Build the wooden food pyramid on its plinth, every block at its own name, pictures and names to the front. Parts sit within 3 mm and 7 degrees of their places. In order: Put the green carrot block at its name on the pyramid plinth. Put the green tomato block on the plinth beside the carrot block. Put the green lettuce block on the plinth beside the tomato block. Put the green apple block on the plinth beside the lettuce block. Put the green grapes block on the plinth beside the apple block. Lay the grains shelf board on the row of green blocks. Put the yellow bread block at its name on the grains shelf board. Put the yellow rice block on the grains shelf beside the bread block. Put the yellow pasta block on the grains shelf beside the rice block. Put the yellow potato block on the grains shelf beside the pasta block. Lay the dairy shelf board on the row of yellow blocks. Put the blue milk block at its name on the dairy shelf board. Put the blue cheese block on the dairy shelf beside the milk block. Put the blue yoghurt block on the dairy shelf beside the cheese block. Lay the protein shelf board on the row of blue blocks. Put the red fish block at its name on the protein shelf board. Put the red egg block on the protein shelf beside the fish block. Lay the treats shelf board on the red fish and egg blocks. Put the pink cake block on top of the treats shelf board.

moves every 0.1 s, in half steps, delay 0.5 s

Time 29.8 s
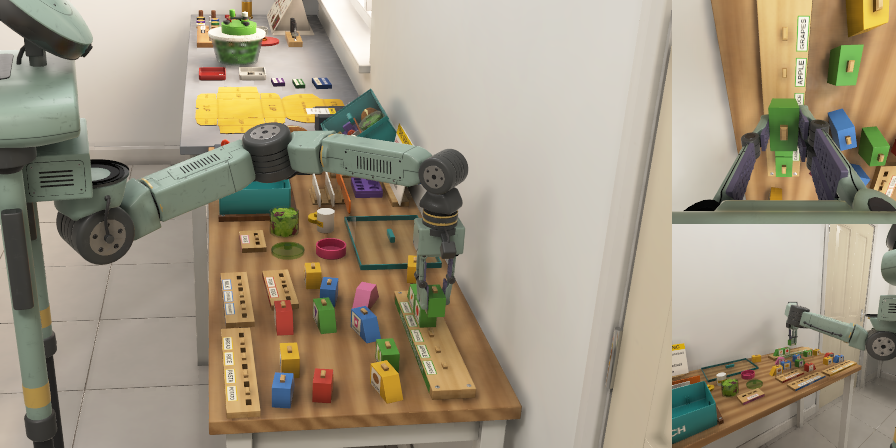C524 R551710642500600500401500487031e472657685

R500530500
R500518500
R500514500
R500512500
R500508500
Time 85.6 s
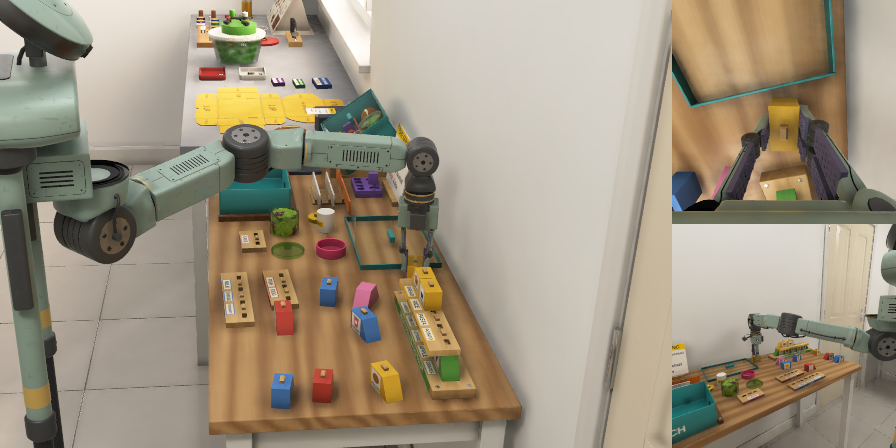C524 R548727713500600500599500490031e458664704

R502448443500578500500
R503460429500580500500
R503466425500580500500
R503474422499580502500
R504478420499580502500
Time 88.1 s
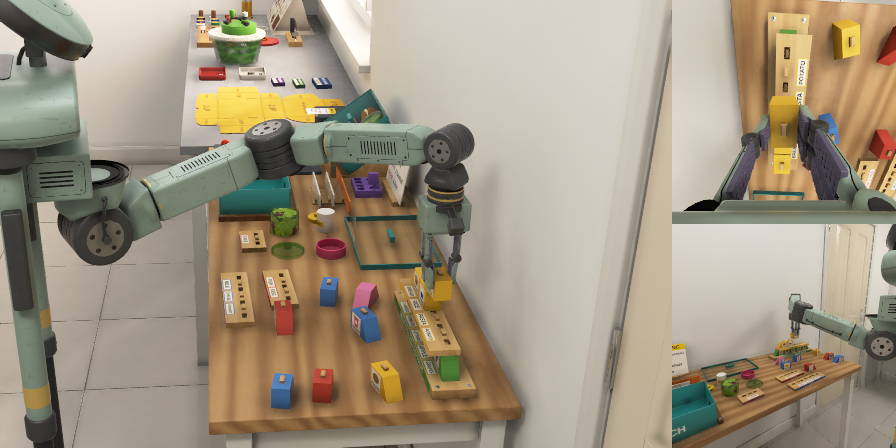C524 R552696636501600500401501485031e474653678

R500528500
R500530500499500502500
R500530500
R500528500
R500524500
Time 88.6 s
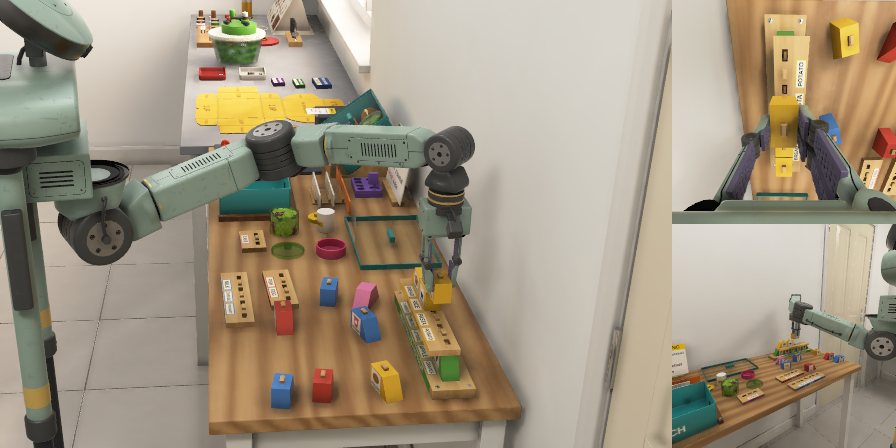C524 R552697635500600500401501487031e474653678

R500518500
R500514500
R500512500
hold
hold
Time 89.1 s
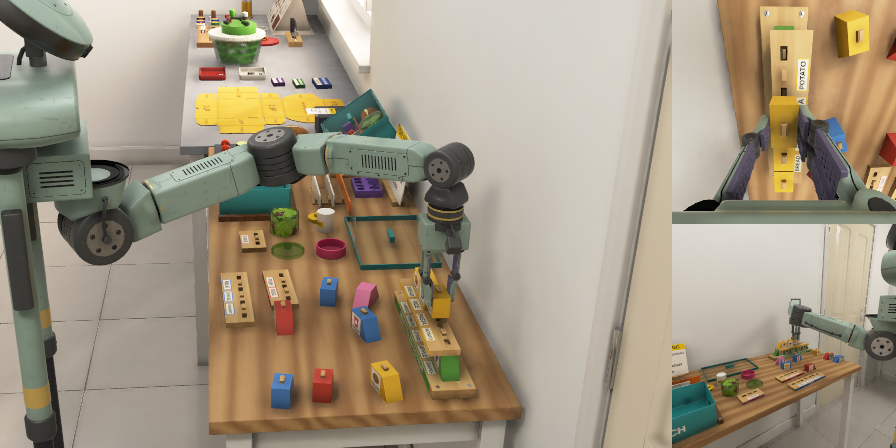C524 R552705635500600500401500487031e475657679

R499502502
hold
R500502500500500500512
R500502500
hold
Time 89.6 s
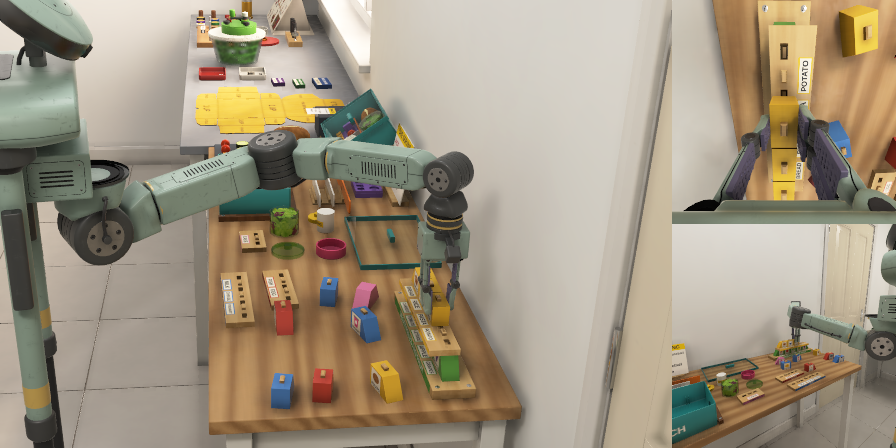C524 R552708635500600500401500487031e475659680

hold
hold
hold
R500494500
R500482500
R496466495
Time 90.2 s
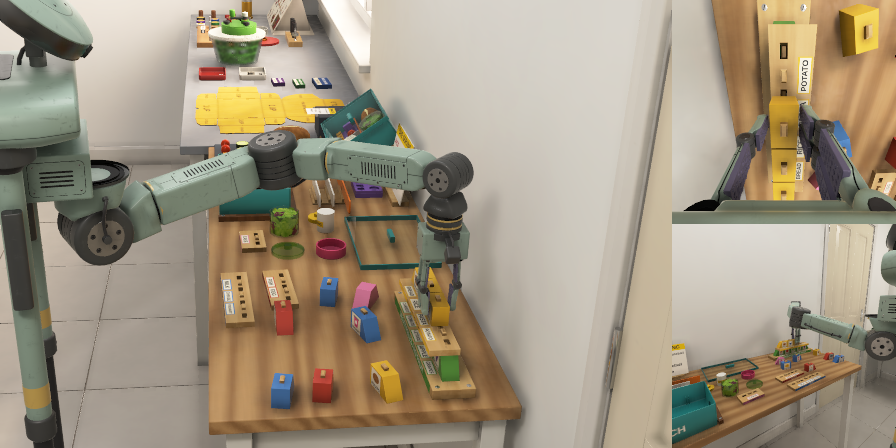C524 R552709635500600500401500487043e475659680

R489450487500498500500
R476450467500492500500
R455470443500486500500
R442492425500482500500
R437508418500478500500
R436522417500478500500
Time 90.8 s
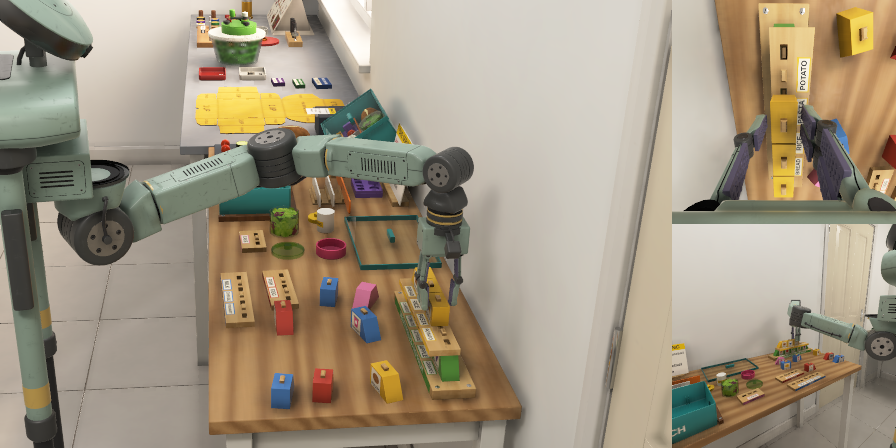C524 R552705635500600500401500487043e475657680

R440536422499480502500
R446550430499484502500
R459560447499488502500
R474558466499492502500
R487544483
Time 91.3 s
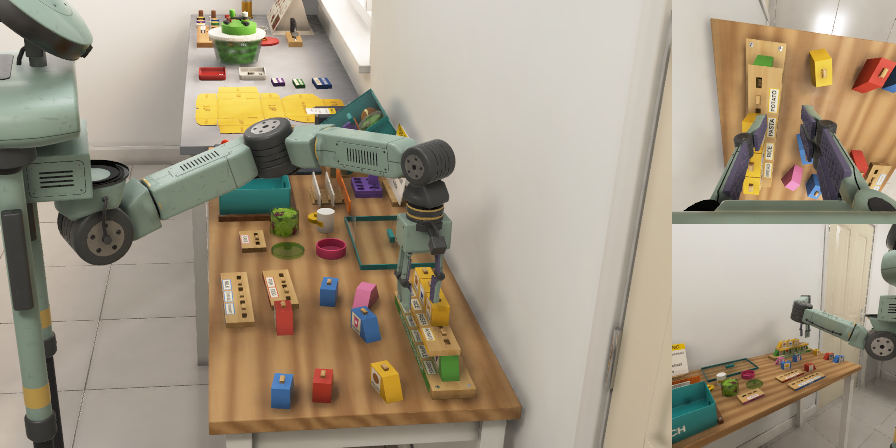C524 R540699619500600500403500474043e474652679

R495524492498498499500
R498510499
hold
hold
hold
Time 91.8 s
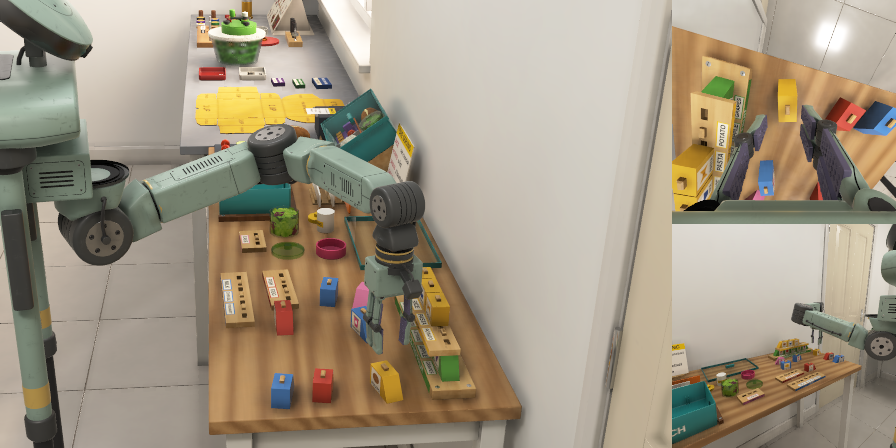C524 R528712604500600500408500462043e476655677

R502510501
R503524499
R501538498
R500544500
R500544500
R500538500
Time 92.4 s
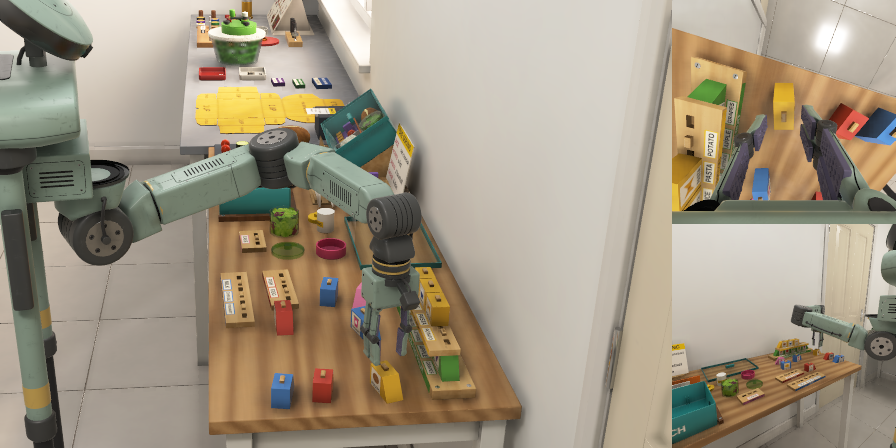C524 R528715603500600500408500461043e476657677

R500524500
R500514500
hold
hold
hold
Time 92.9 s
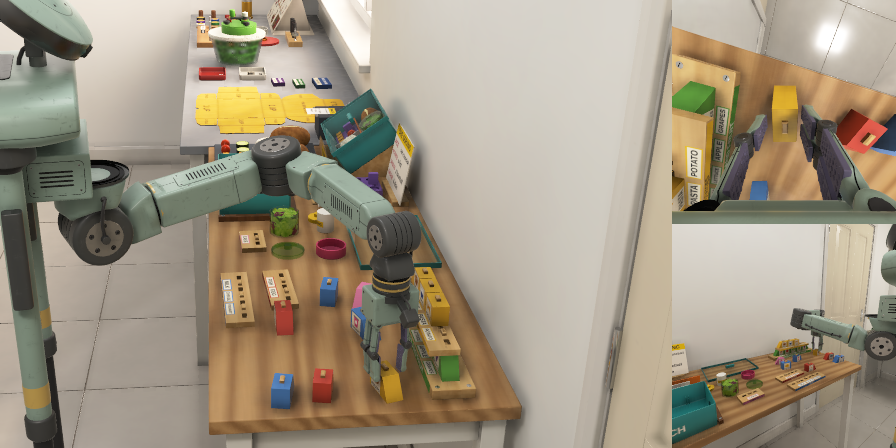C524 R528724603500600500408500461043e477661677

R500500500500500500460
R500500500500500500460
R500500500500500500460
R500500500500500500462
hold
hold
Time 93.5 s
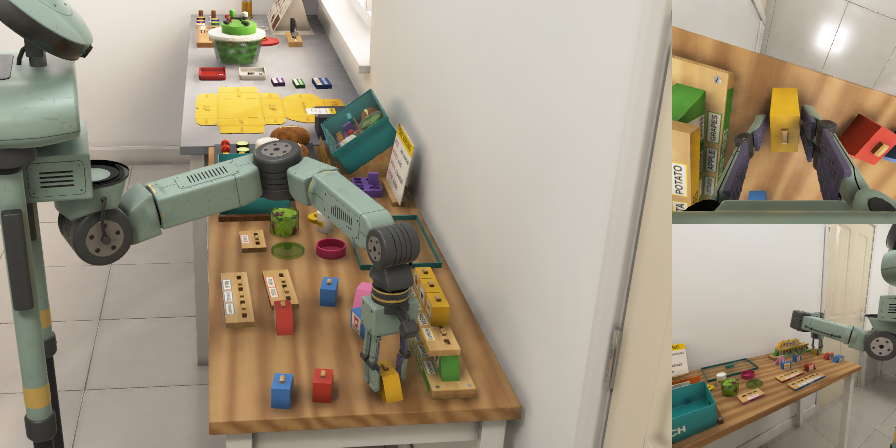C524 R528728603500600500408500461043e477663677

hold
hold
hold
hold
R500488500
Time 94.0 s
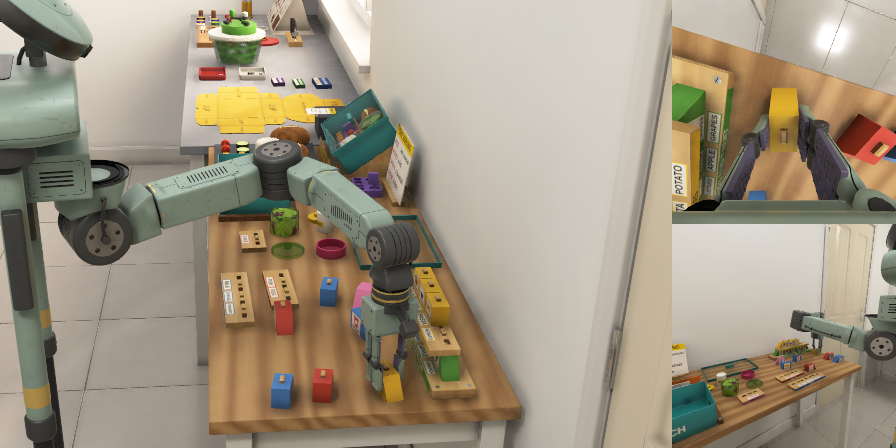C524 R528728603500600500408500461031e477663677

R500474500
R500450500
R502430501
R508412507502502501500
R518404513502504501500
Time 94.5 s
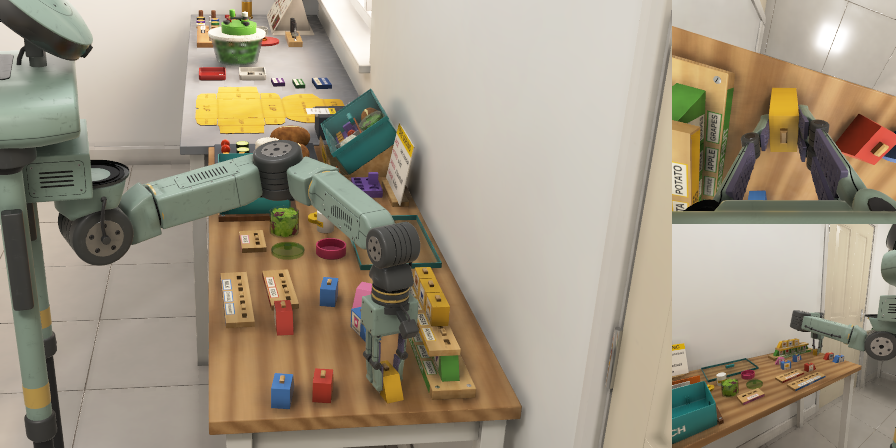C524 R528728603500600500408500461031e477663677

R537416524500512500500
R557432537500518500500
R574450547500522500500
R581460551500522500500
R573478549501522498500
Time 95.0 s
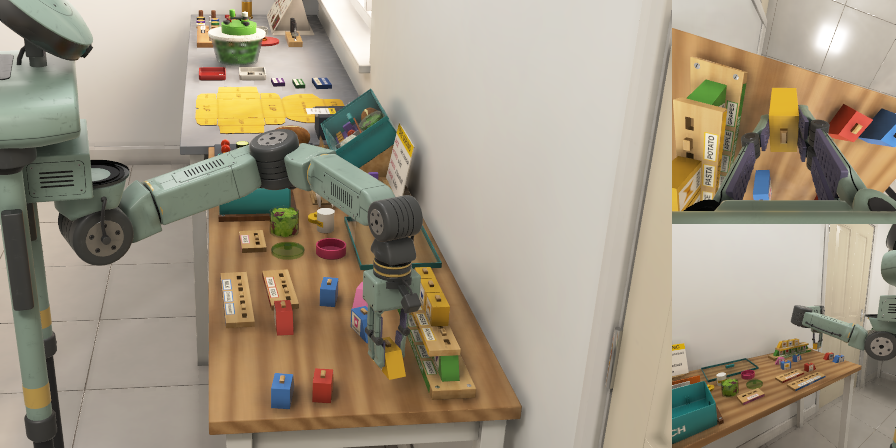C524 R529713603500600500408500461031e476656677

R566492545501520498500
R545506530501514498500
R527512517501508498500
R512510507
R503504502
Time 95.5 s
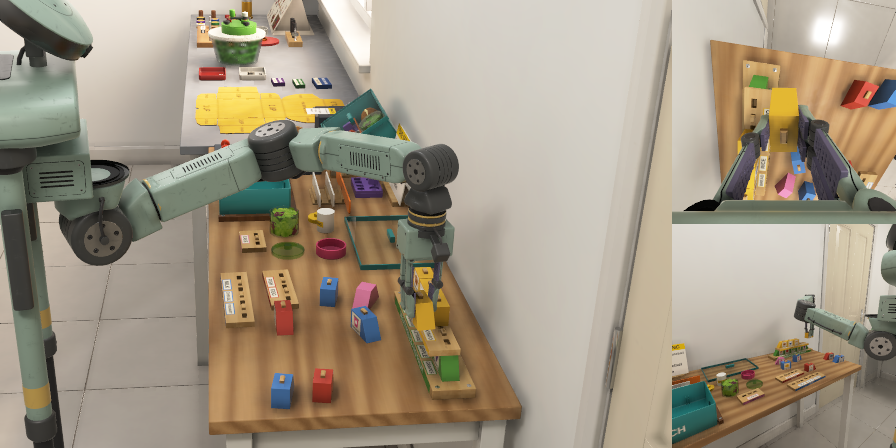C524 R543696613499600499403499476031e477651671

hold
hold
R500508500
R500518500
R500530500
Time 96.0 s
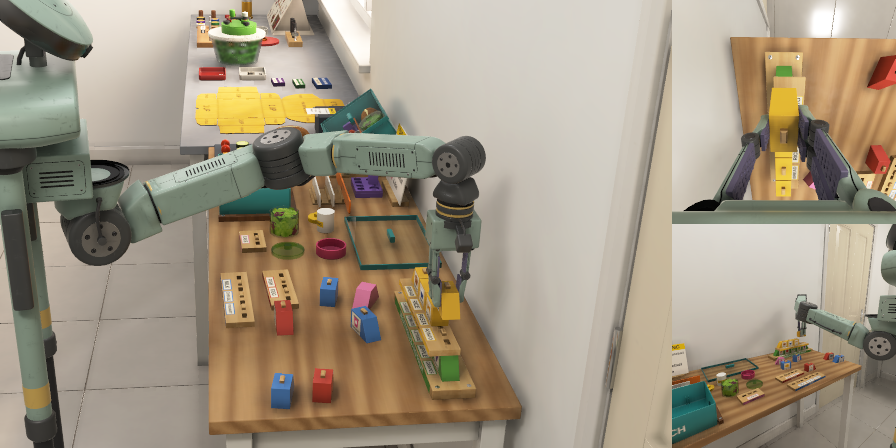C524 R554696620500600500401500487031e479653667

R500538500
R500540500
R500536500
R500528500
R500520500
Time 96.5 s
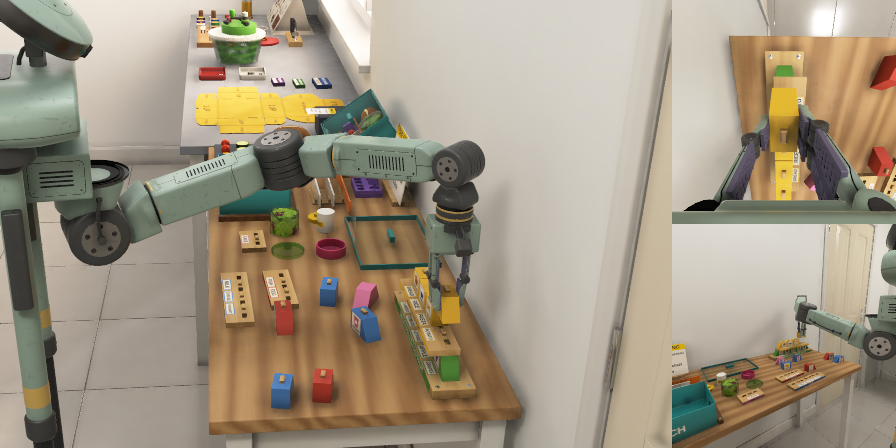C524 R554699620500600500401500487031e479654667

R498514499
R498512499
hold
R500502500
hold
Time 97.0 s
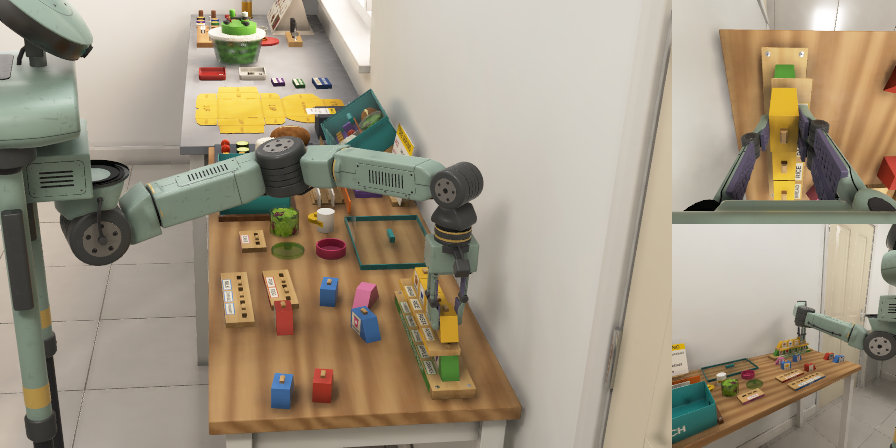C524 R554708620500600500401500487031e479658669

hold
R500502500500500500512
hold
hold
hold
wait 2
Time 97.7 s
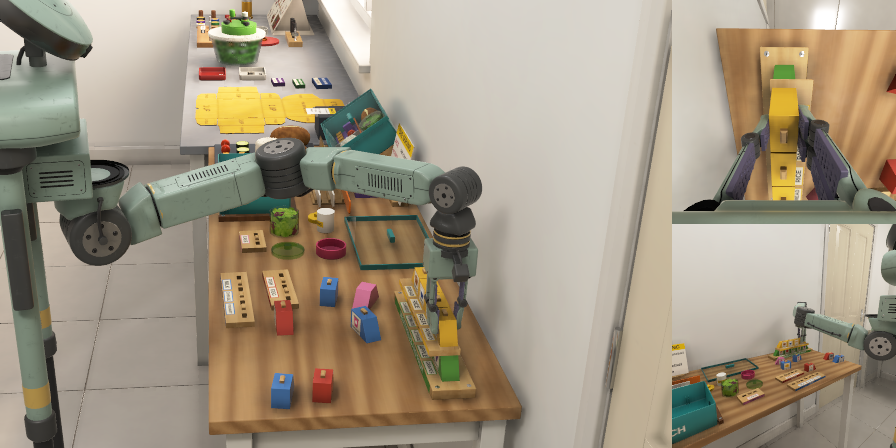C524 R554710620500600500401500487031e479659670

R500494500
R500482500
R496462502
R489444507
R469442521502500501525
R440464538
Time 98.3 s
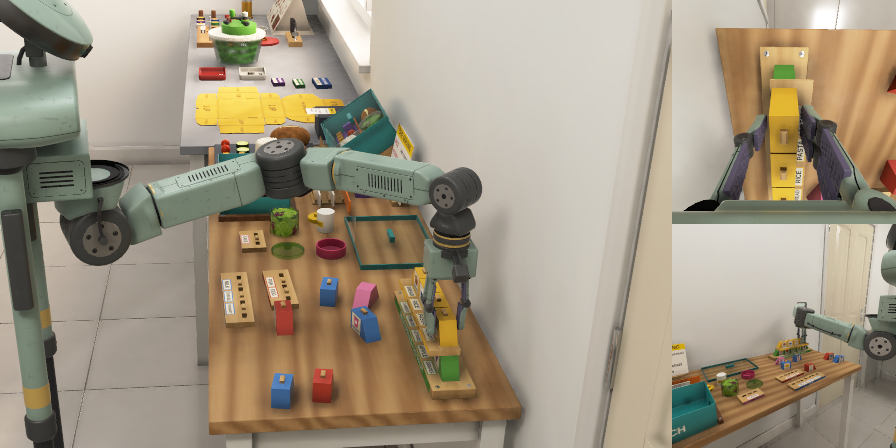C524 R554710620500600500401500487043e479659670

R418484551500500500500
R408498559
R403504560e436500599
R404508559499498502500e435506589
R403512560
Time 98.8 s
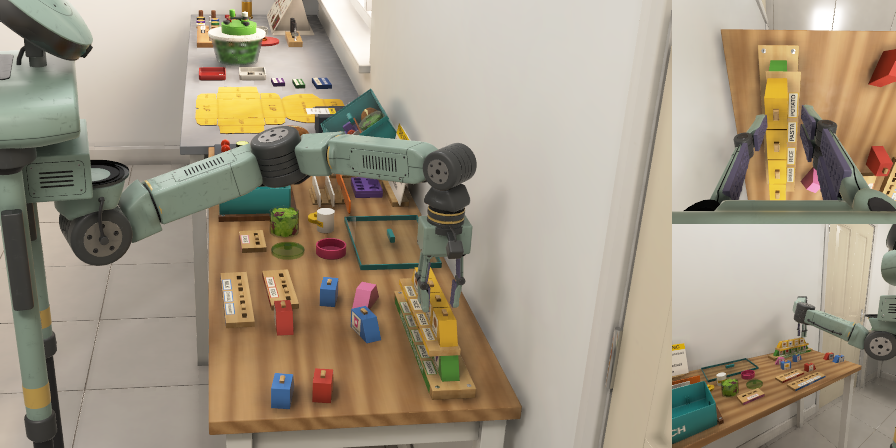C524 R549699623500600500401500487044e477654672

R403512560
R404512559
R404514559
R406516560501498503500
R406514560
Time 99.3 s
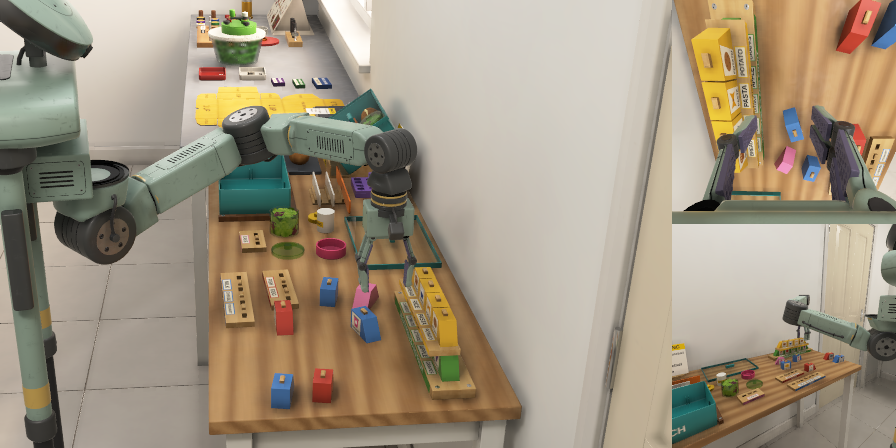C524 R525699638501600500401501486068e462652697

R404514559
R404514559
R406514560
R406514560501498503500
R404514559
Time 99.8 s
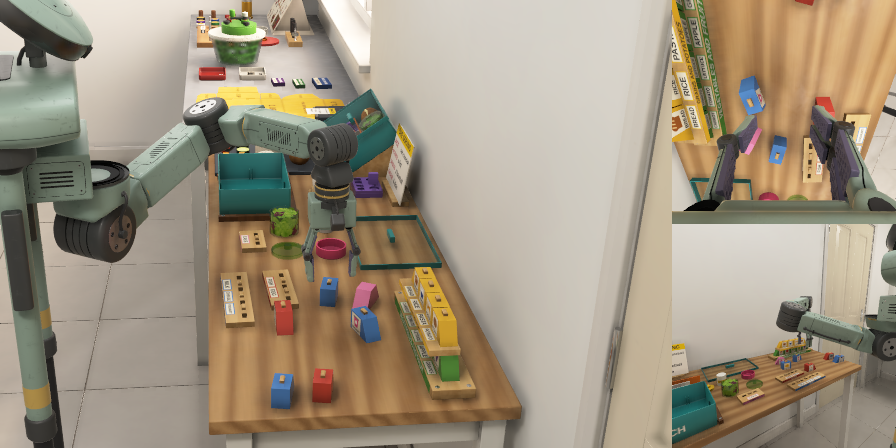C524 R500702653501600500401501485068e440654715

R404514559e366502513
R413520555e367500504
R424530548499498502500e387520497
R444536534
R470534519
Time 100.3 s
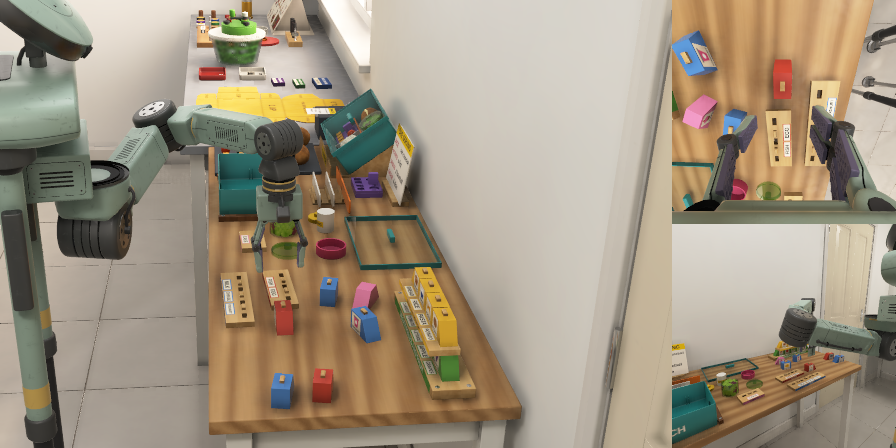C524 R475706668501600501401501484068e412659727

R489524507
hold
hold
R500500500
hold
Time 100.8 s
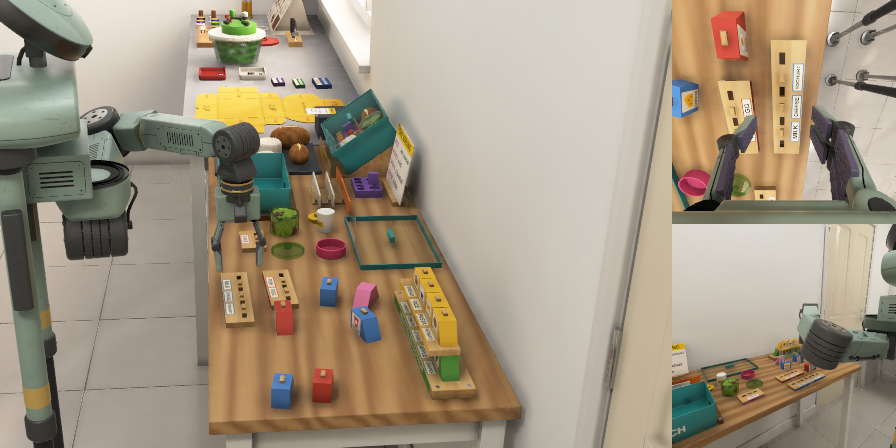C524 R456713680500600500401500483068e381664728

R500508500
R500520500
R500538500
R500552500
R500556500
R501550498
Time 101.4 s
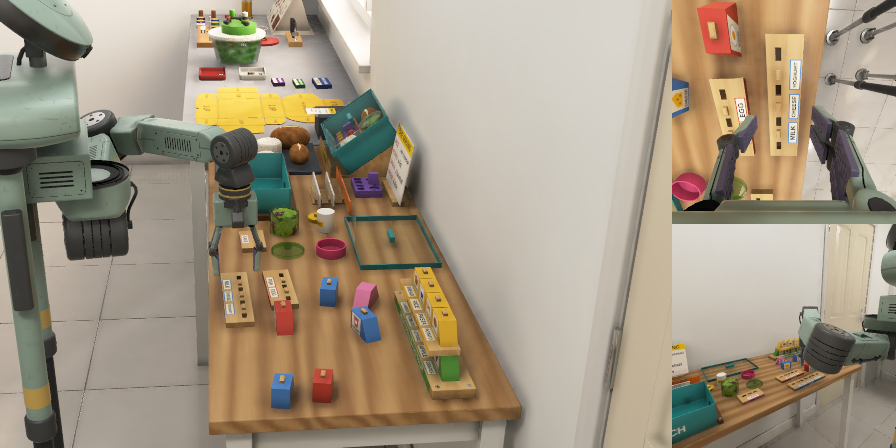C524 R455715681500600500401500483068e379666728

R498536499
R498524499
R500512500
hold
hold
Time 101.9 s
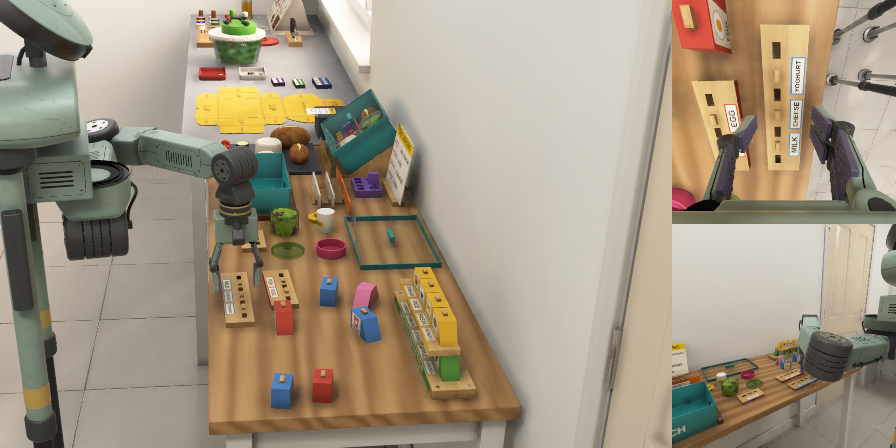C524 R455725681500600500401500483068e379671729

R500500500500500500460
R500500500500500500460
R500500500500500500460
R500500500500500500460
R500500500500500500460
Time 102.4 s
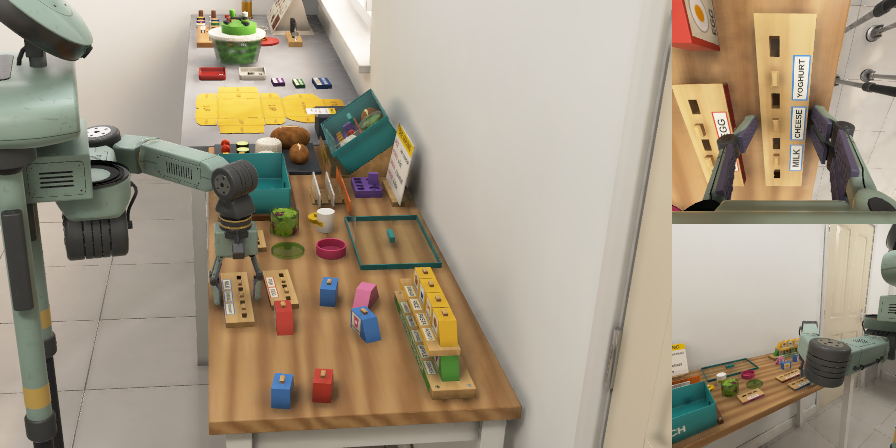C524 R455731680500600500401500483068e379674729

R500500500500500500490
R500500500500500500490
R500500500500500500490
hold
hold
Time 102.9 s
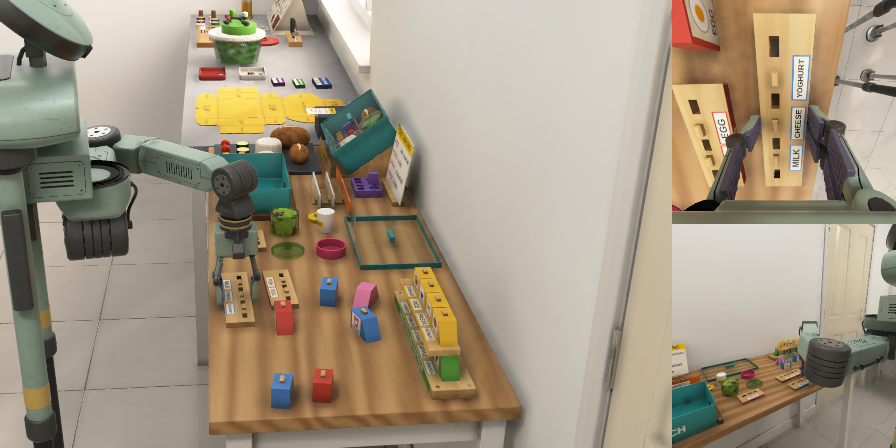C524 R455731680500600500401500483055e379674729

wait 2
R500486500
R500470500
R500440500
R503416499
R520406491
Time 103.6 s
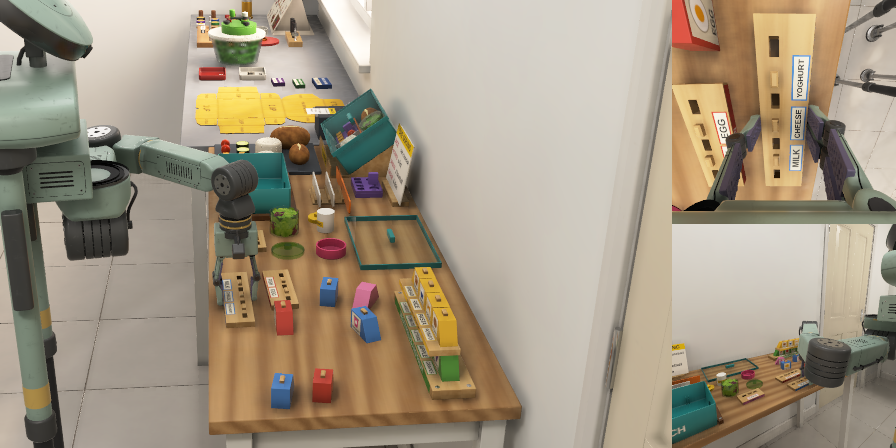C524 R455731680500600500401500483055e379674729

R540418480
R569440467500502500500
R591462454500502500500
R601480449
R602486447500502500500
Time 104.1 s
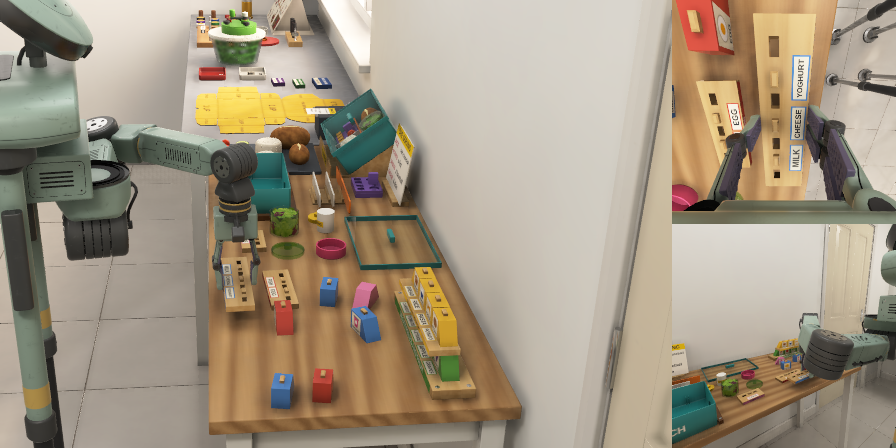C524 R455719680500600500401500483055e379668728

R601486449
R604484448
R604486448499502497500
R604486448
R605486449
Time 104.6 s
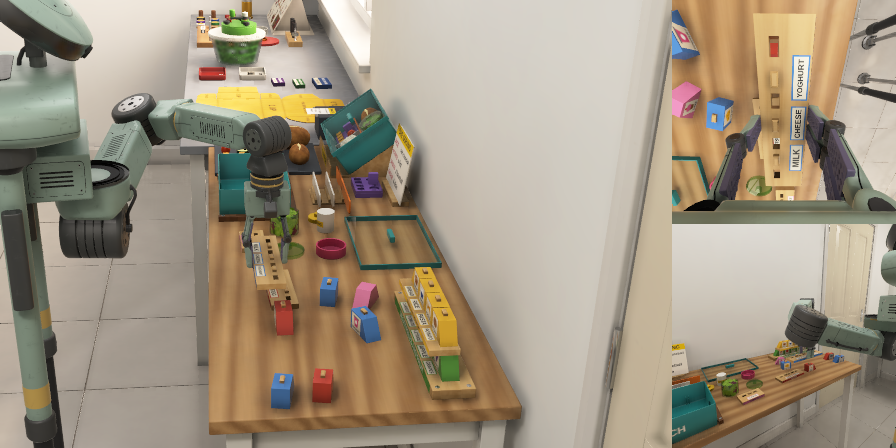C524 R474705671499600500401499484055e404656727

R603486450
R604486448501502498500
R603486450
R595488455
R586490458
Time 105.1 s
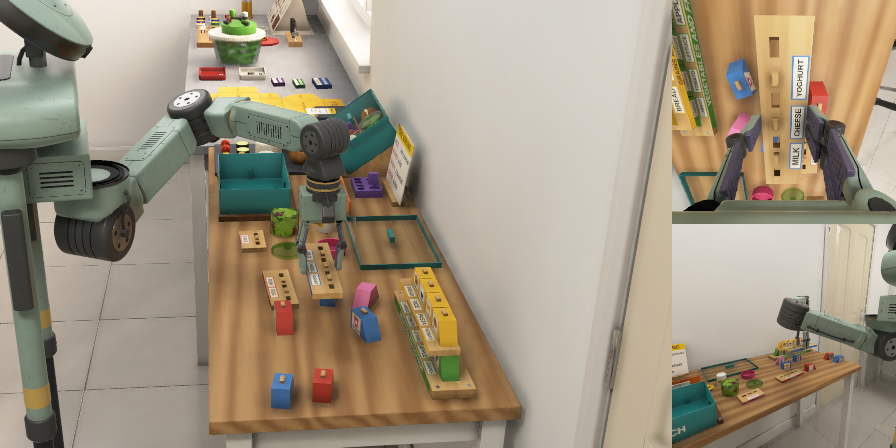C524 R501701658499600500401499486055e434650717

R563492470
R542494481499502497500
R520498494
hold
hold
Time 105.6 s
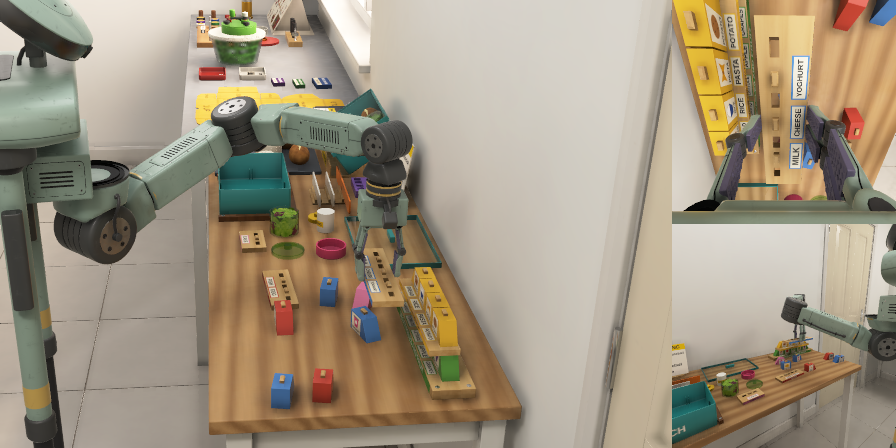C524 R527698645498600500401498487055e457649700

hold
R512500503
R527500505
R541502506
R545506506501498498500
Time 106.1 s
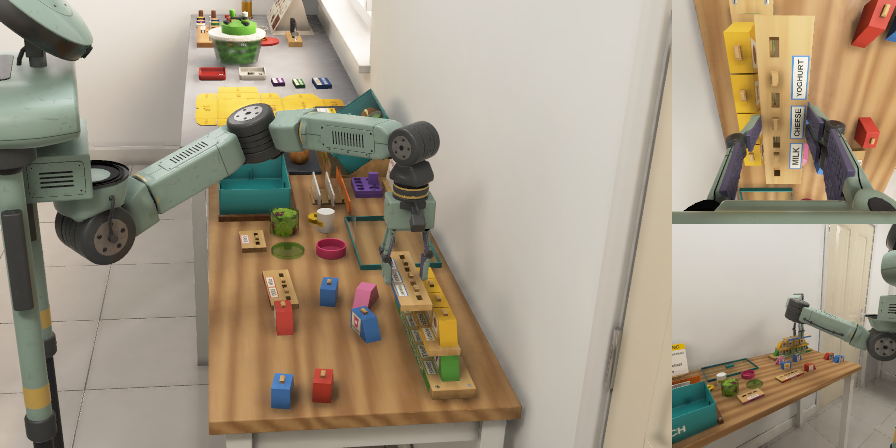C524 R537696640500600500401500488055e464649692

R542508504
R531510502
R517510503
R506510501
R502510501
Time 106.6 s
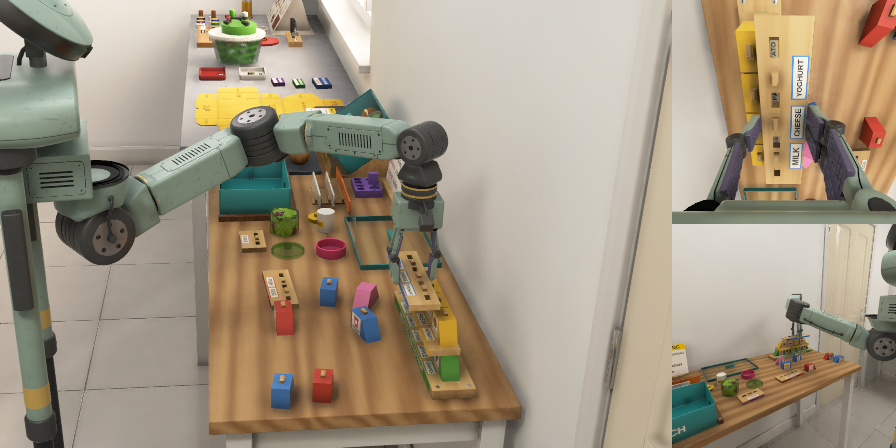C524 R542697641499600500401499488055e467650689

R500512500
R498514499
R498512499
R500508500
hold
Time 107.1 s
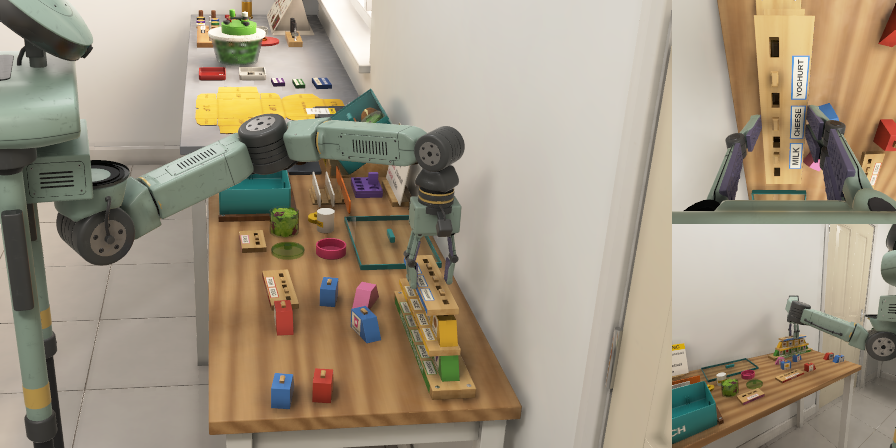C524 R549699642500600500401500487055e470652685

hold
R500502500500500500512
hold
hold
hold
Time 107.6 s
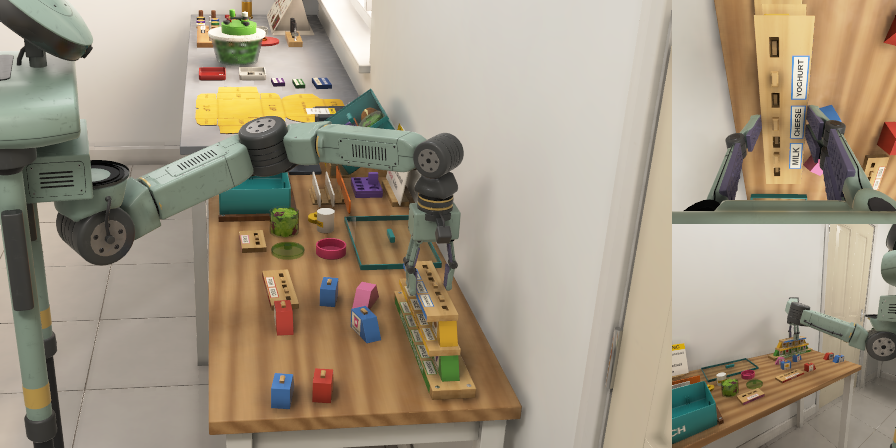C524 R549702642500600500401500487055e470654685

R500494500
R500482500
R489470491500502500500
R468462476
R445468460500504500477
